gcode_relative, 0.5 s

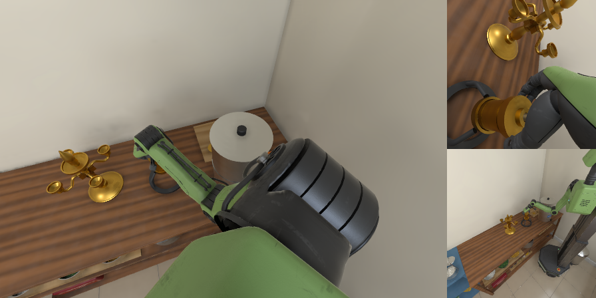R 567 -191 202, 6 -42 -91, 83 53 -19, 66, tips 16 5 125, 24 87 126, 6 85 125, -10 40 66. Base. Camera 94 -56 846, 35 -44 -83, -78 -63 0

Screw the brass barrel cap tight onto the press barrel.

G91 G1 X1.0 Y-1.5 Z0.6 A12.5 B8.2 C-28.0 S49.0
M100 (thumb) 1.2 13.9 0.0
M100 (index) -0.8 -2.7 0.0
M100 (middle) -0.1 -2.9 -1.0
M100 (ring) 0.0 0.0 -3.3
